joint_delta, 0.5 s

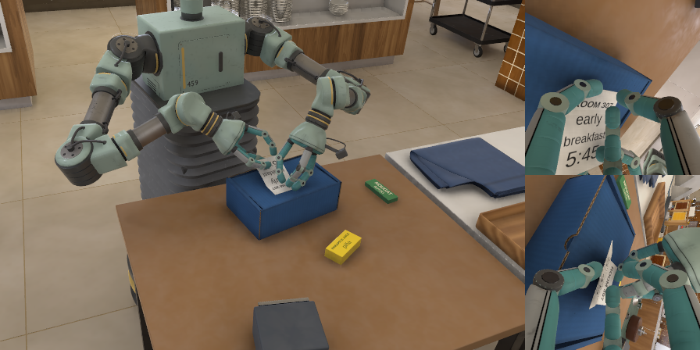R joints 62 41 -62 136 64 -73 96, 475 -15 135, 55 67 -50, 71 -5 71, 26, tips 0 -21 147, 18 11 146, -18 11 147. L joints 72 24 -57 94 -128 95 7, 563 -8 118, 17 -58 -80, 85 -33 42, 19, tips 0 14 146, 24 -7 150, -12 -7 146. Torso joints 263. Base. Camera 1369 -632 815, -69 47 -56, 54 84 4

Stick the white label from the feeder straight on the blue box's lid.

R499500500498499502498501t500500500i500500500m500500500 L480500499512486493512497t500499500i492496499m500500500 B500500500
